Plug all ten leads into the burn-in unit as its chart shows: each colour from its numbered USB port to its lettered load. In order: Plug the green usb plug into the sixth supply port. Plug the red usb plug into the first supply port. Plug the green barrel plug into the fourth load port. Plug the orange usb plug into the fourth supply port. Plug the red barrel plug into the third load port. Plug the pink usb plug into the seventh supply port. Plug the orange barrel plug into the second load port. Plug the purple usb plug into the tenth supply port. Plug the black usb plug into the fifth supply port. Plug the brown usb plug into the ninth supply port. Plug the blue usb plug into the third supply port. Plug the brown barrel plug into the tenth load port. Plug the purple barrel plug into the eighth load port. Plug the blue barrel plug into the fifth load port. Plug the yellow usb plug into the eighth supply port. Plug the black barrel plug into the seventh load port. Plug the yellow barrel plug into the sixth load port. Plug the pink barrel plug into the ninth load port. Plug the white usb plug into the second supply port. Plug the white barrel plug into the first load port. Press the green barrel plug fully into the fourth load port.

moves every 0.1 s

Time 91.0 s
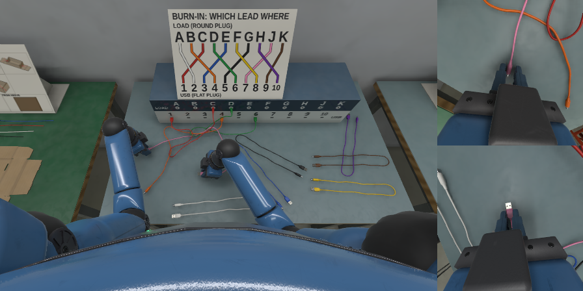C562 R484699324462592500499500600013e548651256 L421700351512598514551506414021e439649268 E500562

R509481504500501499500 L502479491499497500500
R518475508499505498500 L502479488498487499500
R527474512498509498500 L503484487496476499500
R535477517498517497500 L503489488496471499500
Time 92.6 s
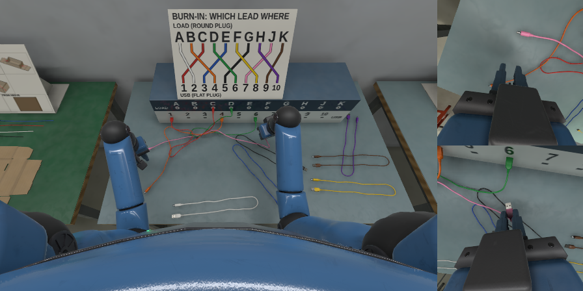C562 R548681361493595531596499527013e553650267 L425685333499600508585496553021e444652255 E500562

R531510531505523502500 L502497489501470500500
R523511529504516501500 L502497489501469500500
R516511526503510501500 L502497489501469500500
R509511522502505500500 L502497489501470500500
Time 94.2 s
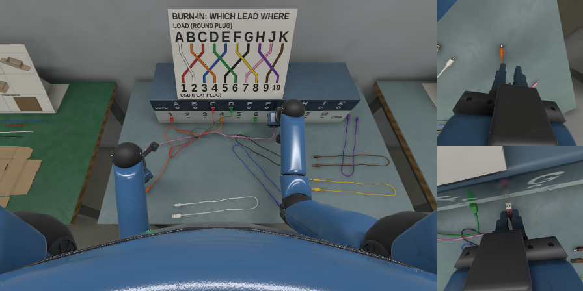C562 R560689379500592538600500500013e555647277 L429683313484599506426485566021e447651234 E500562

L503512487497492500500
L502508493497498500500
hold
L500500500
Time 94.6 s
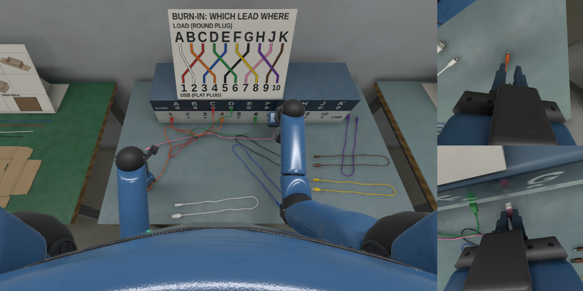C562 R560689379500592538600500500013e555647277 L430686309484599501421487560021e447650232 E500562

hold
hold
hold
hold
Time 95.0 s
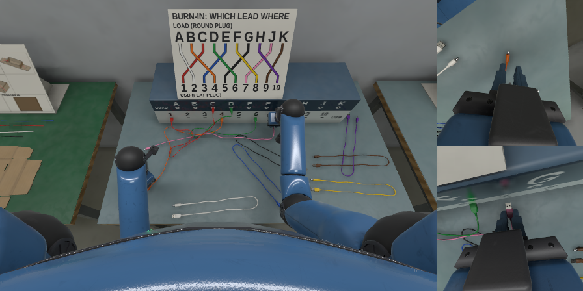C562 R560689379500592538600500500013e555647277 L430686309484599501422487561021e447650232 E500562

hold
hold
hold
hold
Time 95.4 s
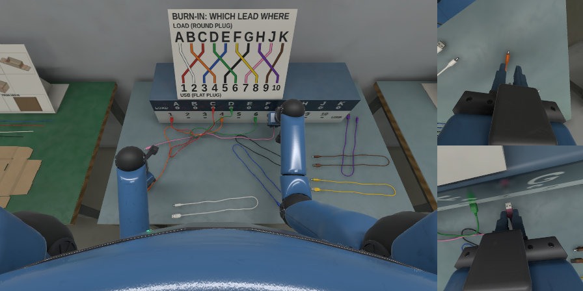C562 R560689379500592538600500500013e555647277 L430686309484599501422487561021e447650232 E500562

hold
hold
hold
hold
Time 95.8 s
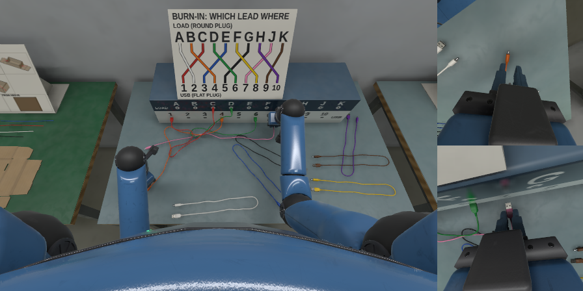C562 R560689379500592538600500500013e555647277 L430686309484599501422487561021e447650232 E500562

hold
hold
hold
hold
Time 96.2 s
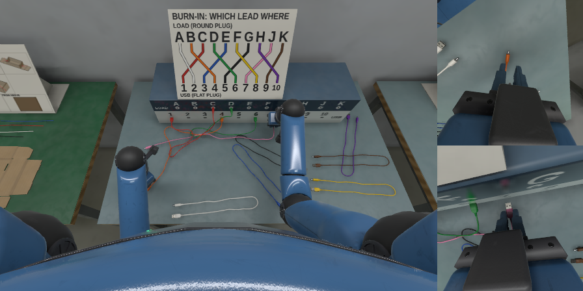C562 R560689379500592538600500500013e555647277 L430686309484599501422487561021e447650232 E500562

hold
hold
hold
hold
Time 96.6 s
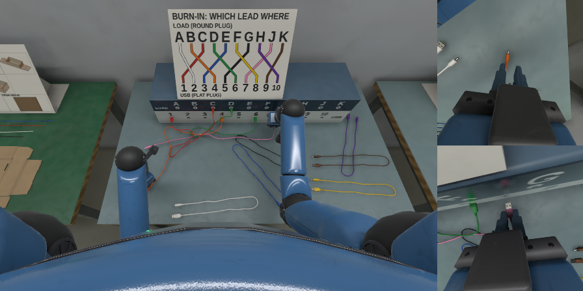C562 R560689379500592538600500500013e555647277 L430686309484599501422487561021e447650232 E500562

hold
hold
hold
hold
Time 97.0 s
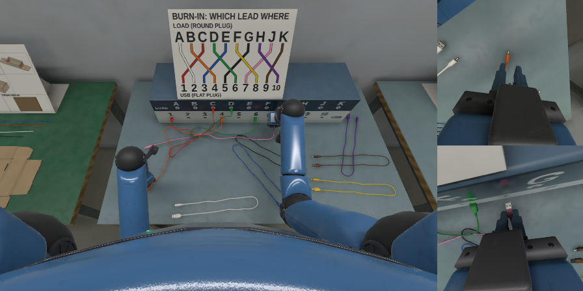C562 R560689379500592538600500500013e555647277 L430686309484599501422487561021e447650232 E500562

hold
hold
hold
hold
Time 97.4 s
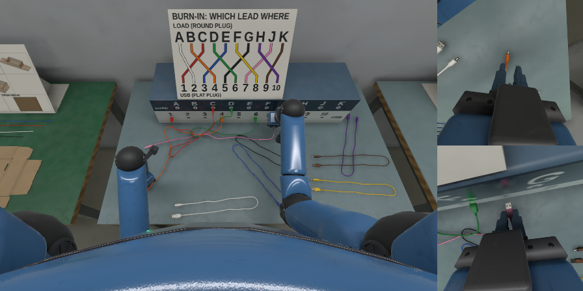C562 R560689379500592538600500500013e555647277 L430686309484599501422487561021e447650232 E500562

hold
hold
R500500502
R500500505
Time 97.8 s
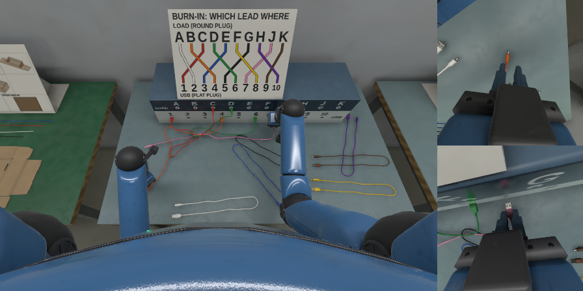C562 R560689379500592538600500500013e555647278 L430686309484599501422487561021e447650232 E500562

R500500506
R500500506
R500500505
R500499504
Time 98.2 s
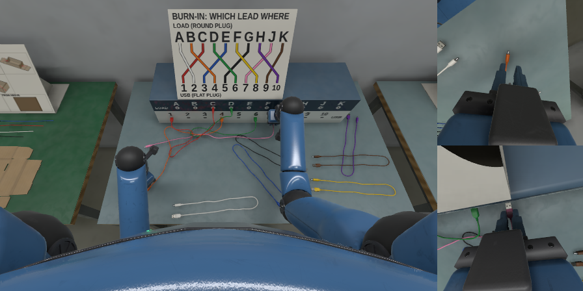C562 R560689382500592538600500500013e555646280 L430686309484599501422487561021e447650232 E500562

R500499504
R500500505
R500500505
R500500506501500500500
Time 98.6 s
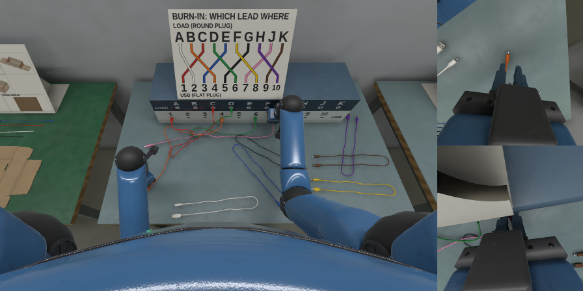C562 R560689383500593538600500500013e556645282 L430686309484599501422487561021e447650233 E500562

R500500507
R500500508
R500500509
R500500510
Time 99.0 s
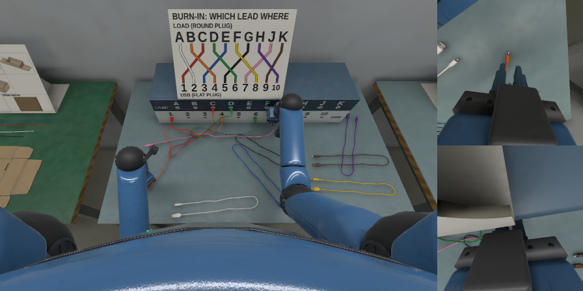C562 R560689385500593537600500500013e556645285 L430686310484599501422487561021e447651233 E500562

R500500509
R500500505
R500500503
R500500500
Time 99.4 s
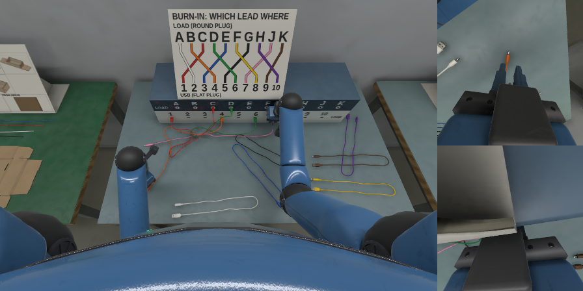C562 R560689386500593538600500500013e555644285 L430686309484599501422487561021e447651233 E500562

R500500498
R500499497
R500499497
hold
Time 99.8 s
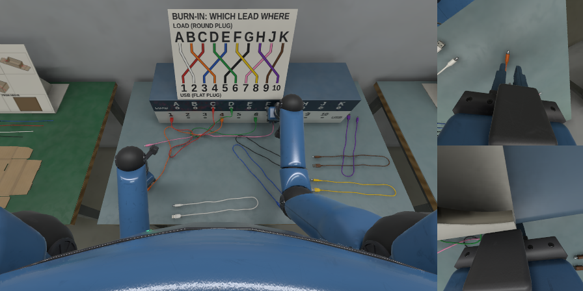C562 R560689384500592539600500500013e555645282 L430686309484599501422487561021e447650232 E500562

hold
hold
hold
hold
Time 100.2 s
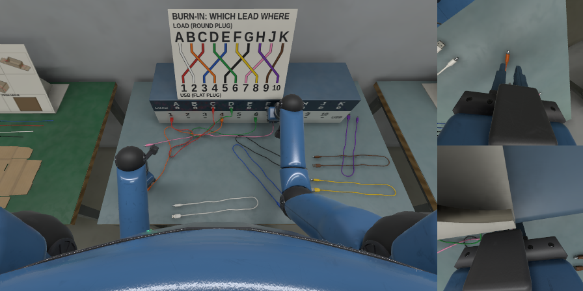C562 R560689385500592539600500500013e555645282 L430686309484599501422487561021e447650232 E500562

hold
hold
hold
hold
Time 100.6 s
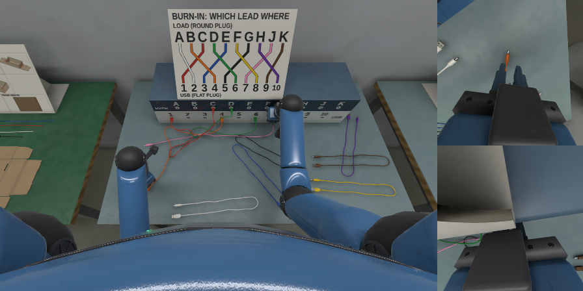C562 R560689385500592539600500500013e555645282 L430686309484599501422487561021e447650232 E500562

hold
hold
hold
hold
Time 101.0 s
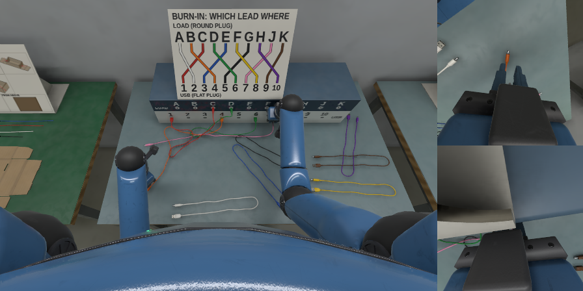C562 R560689385500592539600500500013e555645282 L430686309484599501422487561021e447650232 E500562

hold
hold
hold
hold
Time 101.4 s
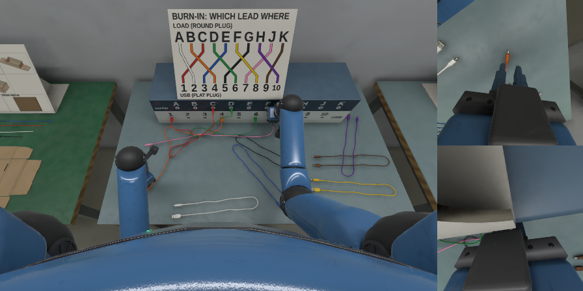C562 R560689385500592539600500500013e555645282 L430686309484599501422487561021e447650232 E500562

hold
hold
hold
hold
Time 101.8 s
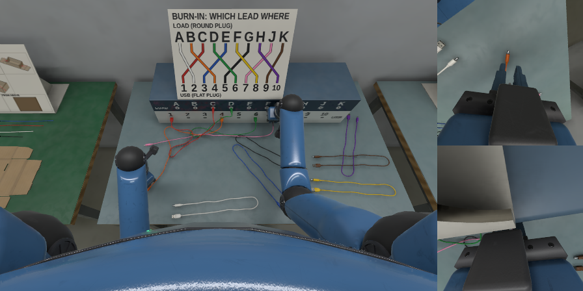C562 R560689385500592539600500500013e555645282 L430686309484599501422487561021e447650232 E500562

hold
hold
hold
hold
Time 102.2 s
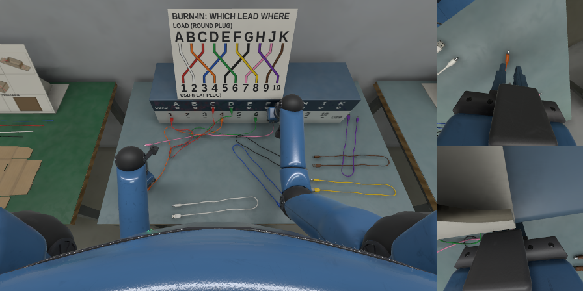C562 R560689385500592539600500500013e555645282 L430686309484599501422487561021e447650232 E500562

hold
hold
hold
hold
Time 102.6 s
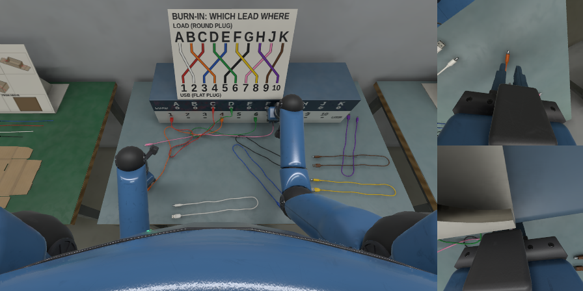C562 R560689385500592539600500500013e555645282 L430686309484599501422487561021e447650232 E500562

hold
hold
hold
hold
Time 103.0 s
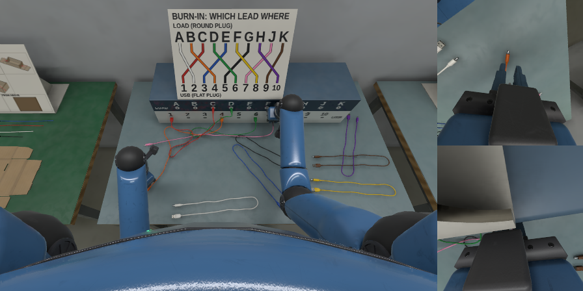C562 R560689385500592539600500500013e555645282 L430686309484599501422487561021e447650232 E500562

hold
hold
hold
hold
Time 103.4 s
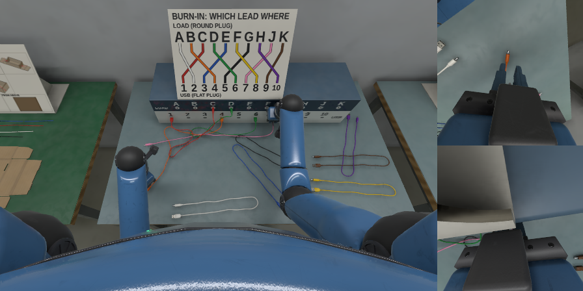C562 R560689385500592539600500500013e555645282 L430686309484599501422487561021e447650232 E500562

R500499499500500500500
hold
hold
hold
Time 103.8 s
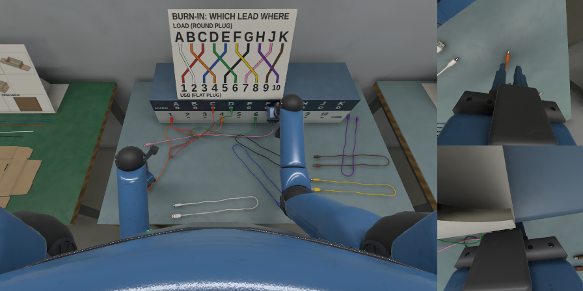C562 R560689385500592539600500500013e555645283 L430686309484599501422487561021e447650232 E500562

R500500500
hold
hold
hold
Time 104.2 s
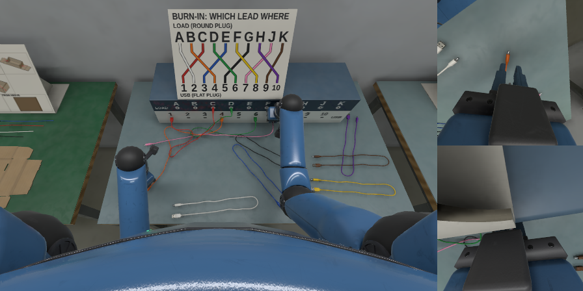C562 R560689385500592539600500500013e556645283 L430686309484599501422487561021e447650232 E500562

R500500500500500500514
R500500500500500500513
hold
hold
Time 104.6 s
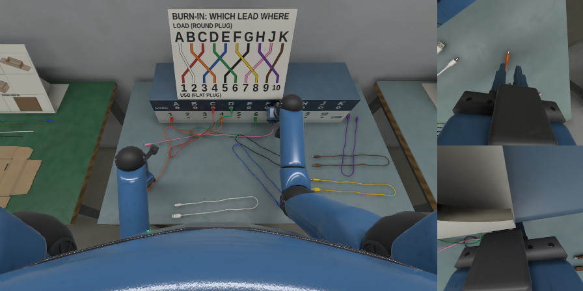C562 R560689385500592539600500500013e556645283 L430686309484599501422487561021e447650232 E500562

hold
R500499500
R501497497500500500491
R503492488
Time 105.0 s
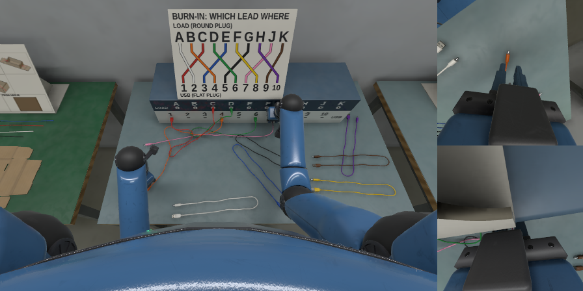C562 R560689385500592539600500500017e556645282 L430686309484599501422487561021e447650232 E500562

R506487478499501500500
R514483471498505502500
R523483467497511503500
R530486466495519505500
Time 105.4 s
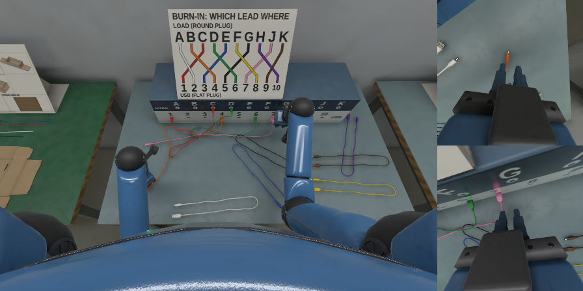C562 R565683375500593538600502495017e557648274 L430686309484599501422487561021e447650232 E500562

R535490466494525506500
R538493466493528506500
R540494467493529506500
R541496468494529505500
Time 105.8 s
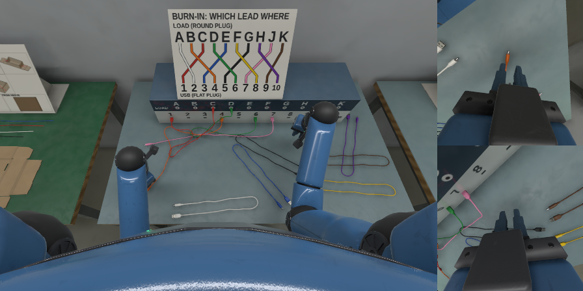C562 R582678358505596527588509453017e560649270 L430686309484599501422487561021e447650232 E500562

R541498469494529504500
R543500470494530503500
R543501470495530502500
R543502471496530501500
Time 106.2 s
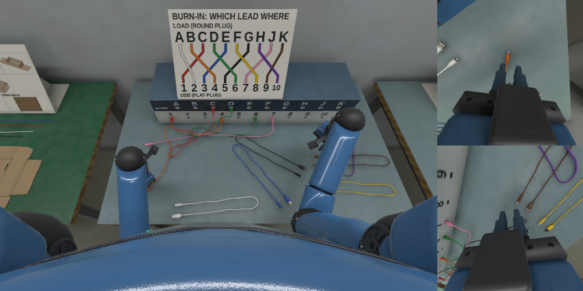C562 R600678345509598516559508420017e563649268 L430686309484599501422487561021e447650232 E500562

R544504472496530500500
R543505473496529500500
R543507473496529499500
R542509474496528498500
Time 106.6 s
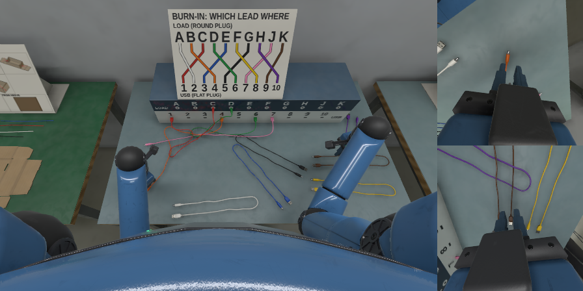C562 R617680334513599507523504403017e568648268 L430686309484599501422487561021e447650232 E500562

R539510477497525497500
R533511481499518498500
R526513484499510499500
R518514489499504499500
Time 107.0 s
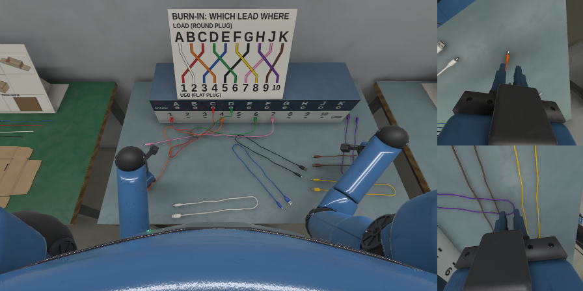C562 R634686324516599498490500401017e572648268 L430686309484599501422487561021e447650232 E500562

R511513493500501499500
R505508497
hold
hold
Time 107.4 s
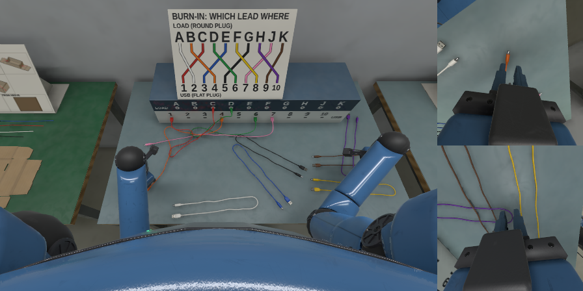C562 R637690322517599498489500401017e573648267 L430686309484599501422487561021e447650232 E500562

R499500500
R496506501
R492512501500499500500
R491515500500498500500
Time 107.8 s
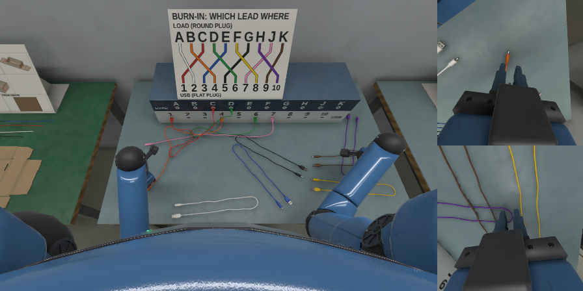C562 R636691323517599498489500401017e571648267 L430686309484599501422487561021e447650232 E500562

R493517500500498499500
R496515501
R498512500500499500500
R500509500
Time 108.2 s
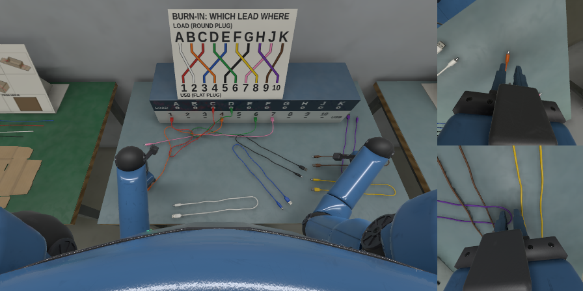C562 R634699323518598499492500400017e569649265 L430686309484599501422487561021e447650232 E500562

R500506500
R500503500
R500502500500500500483
hold
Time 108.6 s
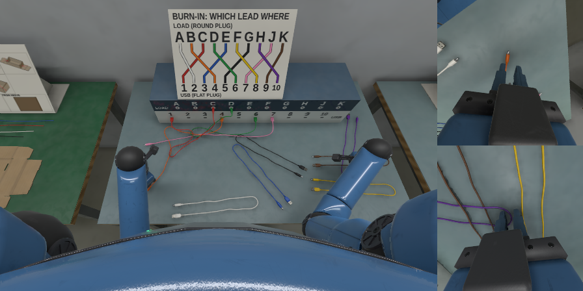C562 R634700323518598499492500400017e570649265 L430686309484599501422487561021e448650233 E500562

hold
hold
hold
hold
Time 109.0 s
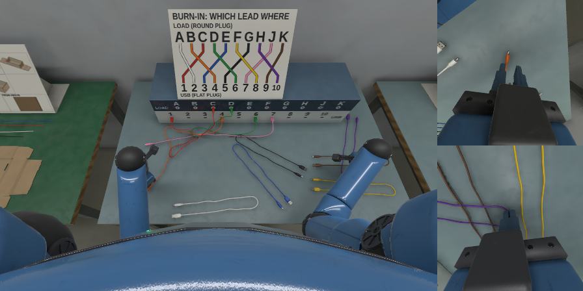C562 R634700323518598499492500400002e570649265 L430686309484599501422487561021e448650233 E500562

hold
hold
R498498491
R495494482
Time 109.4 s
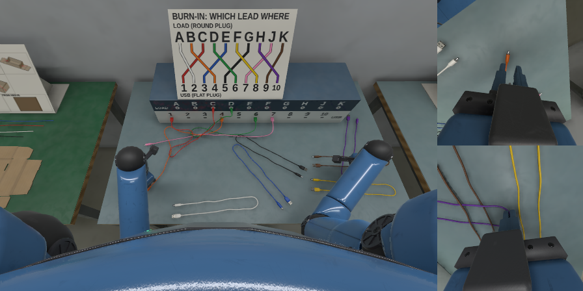C562 R633700321518598499492500400002e568649264 L430686309484599501422487561021e447650232 E500562

R493493476
R492495474
R492498473
R493500474
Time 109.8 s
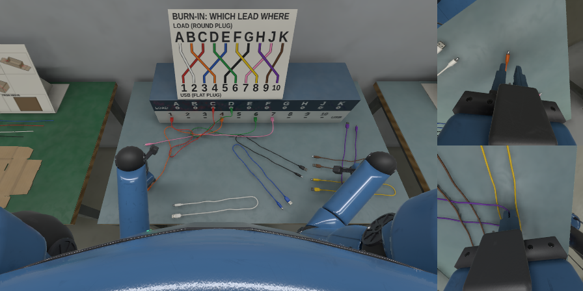C562 R630698309518598499492500400002e562651256 L430686309484599501422487561021e448650232 E500562

R494502477
R495503482
R497502490
hold
